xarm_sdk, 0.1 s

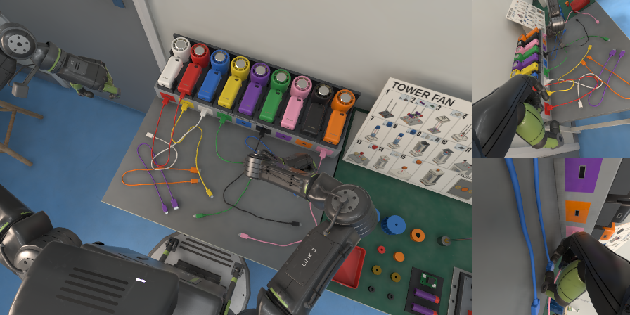R 479 -270 3, -22 -74 -63, 96 -28 0, 5, tips 17 31 106, 18 59 108, 7 43 71, -10 40 63, -21 39 57. L 430 339 222, 0 0 -100, -27 96 0, 25, tips 16 -19 107, 16 -75 108, 7 -44 74, -10 -40 66, -21 -39 59. Base. Camera 167 -133 951, 30 10 -95, 35 -94 1
right.set_servo_cartesian([479.1, -270.2, 2.9, -179.6, 50.6, 74.1])
right.set_gripper_position(44)
right.move_thumb(17.5, 31.2, 106.3)
right.move_index(18.3, 59.1, 108.0)
right.move_middle(6.5, 43.2, 71.4)
right.move_ring(-9.7, 40.2, 63.0)
right.move_little(-20.8, 39.0, 57.0)
left.set_servo_cartesian([430.3, 338.6, 222.0, -179.7, 0.0, -164.1])
left.set_gripper_position(224)
left.move_thumb(16.1, -19.0, 106.9)
left.move_index(16.2, -75.0, 108.1)
left.move_middle(6.5, -43.7, 74.1)
left.move_ring(-10.0, -40.4, 66.1)
left.move_little(-21.2, -39.1, 59.4)
base.move(0.0, 0.0, 0.0)

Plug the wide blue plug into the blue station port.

right.set_servo_cartesian([481.1, -260.6, 8.9, -178.8, 50.6, 74.9])
right.set_gripper_position(0)
right.move_thumb(18.3, 38.1, 103.0)
right.move_index(20.2, 49.4, 103.1)
right.move_middle(6.5, 43.2, 69.0)
right.move_ring(-9.8, 40.2, 60.7)
right.move_little(-19.9, 38.8, 54.7)
left.set_servo_cartesian([431.2, 338.4, 221.7, -179.8, 0.0, -164.1])
left.set_gripper_position(225)
left.move_thumb(16.0, -19.5, 106.9)
left.move_index(16.0, -74.2, 108.0)
left.move_middle(6.5, -43.7, 74.2)
left.move_ring(-10.1, -40.1, 65.6)
left.move_little(-20.9, -39.1, 59.3)
